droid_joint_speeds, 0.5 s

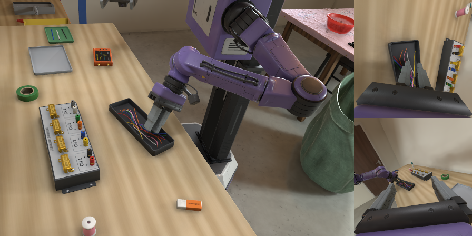R joints 134 62 35 132 70 -26 44, 445 -47 225, 32 94 -7, 93 -33 -15, 94. L joints -53 70 -138 142 10 99 109, 398 419 46, 45 34 -83, 86 9 50, 18. Torso joints 649. Camera 605 1040 630, -32 -71 -63, -95 28 16

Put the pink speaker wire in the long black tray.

[0.00, 0.00, 0.00, 0.00, 0.00, 0.00, 0.00, 0.00, 0.12, -0.01, 0.30, 0.04, 0.21, 0.31, -0.26, 0.44, 0.000]
